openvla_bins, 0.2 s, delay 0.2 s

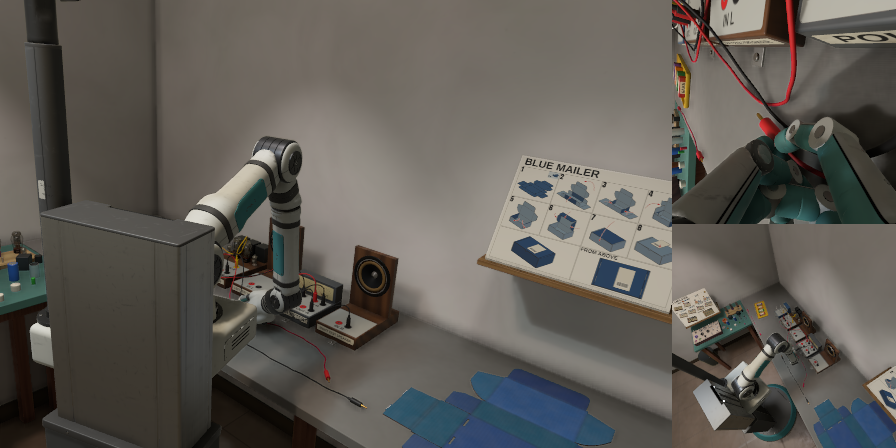R -278 277 1600, -56 29 78, -23 84 -48, 24, tips 0 24 109, 3 -3 140, -16 -18 82, -9 7 144, -15 -6 146. Base. Camera 787, 9 -95 -30

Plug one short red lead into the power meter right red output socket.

126 113 116 139 122 106 14 128 128 128 128 128 128 128 128 128 128 128 128 128 128 128 128 128 128
